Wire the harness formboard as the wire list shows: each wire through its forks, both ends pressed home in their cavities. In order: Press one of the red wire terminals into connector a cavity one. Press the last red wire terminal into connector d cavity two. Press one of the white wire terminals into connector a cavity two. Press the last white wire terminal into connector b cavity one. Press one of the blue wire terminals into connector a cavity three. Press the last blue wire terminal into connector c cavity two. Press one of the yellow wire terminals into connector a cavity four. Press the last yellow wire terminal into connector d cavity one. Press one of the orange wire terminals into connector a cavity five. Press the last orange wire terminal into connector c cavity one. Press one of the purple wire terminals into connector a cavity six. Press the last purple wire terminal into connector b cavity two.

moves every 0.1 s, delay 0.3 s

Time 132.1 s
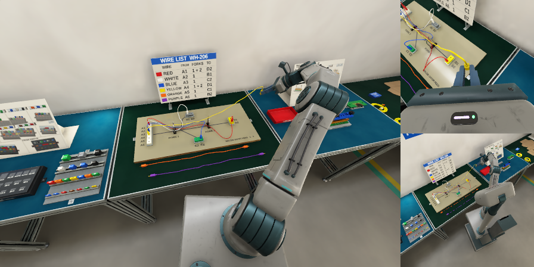C552 R591632431443574535553500585011e587569332

R496521499e499504503
R497511499e498501503
R498504499e498500502
hold
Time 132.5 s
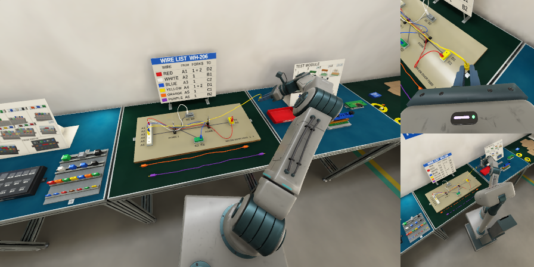C552 R592644431443574535552500585011e590576334

hold
hold
R495500505500499500500
R490502510500497500500
R480504519500495500500
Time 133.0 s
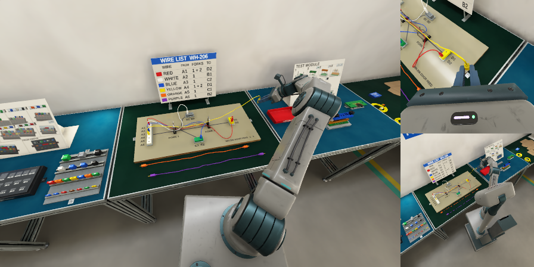C552 R592646431443574535553500585011e589576335

R473505527501494500500
R466506533501494500500
R463507536502495499500
R462507537505497498500
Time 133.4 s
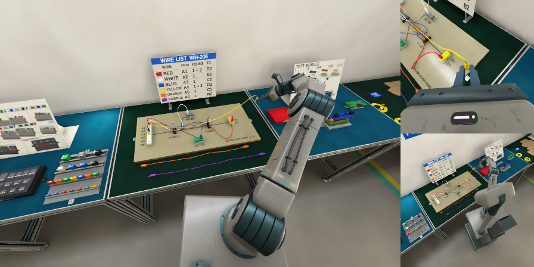C552 R588646435442574533549500587011e587580338

R461507534507500498500
R460507524506499498500
R458508513503495499500
R455509499499490500500
